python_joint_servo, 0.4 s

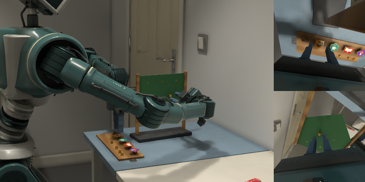R joints 58 27 -62 56 -27 66 -137, 580 -45 173, 2 100 -1, -76 1 -65, 21. L joints 79 21 -96 110 76 -84 84, 358 21 57, 1 0 -100, -12 -99 0, 44. Torso joints 363. Base. Camera -292 -1390 522, 45 87 -20, 89 -46 1
right.servo_j([1.016, 0.474, -1.082, 0.976, -0.477, 1.143, -2.388])
right.gripper.move(0.021)
left.servo_j([1.382, 0.360, -1.683, 1.923, 1.334, -1.465, 1.468])
left.gripper.move(0.044)
torso.move(0.363)
base.move(0.000, 0.000, 0.000)

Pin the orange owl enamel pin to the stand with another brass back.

right.servo_j([1.015, 0.472, -1.082, 0.972, -0.477, 1.145, -2.390])
left.servo_j([1.362, 0.354, -1.722, 1.899, 1.303, -1.425, 1.462])
torso.move(0.365)
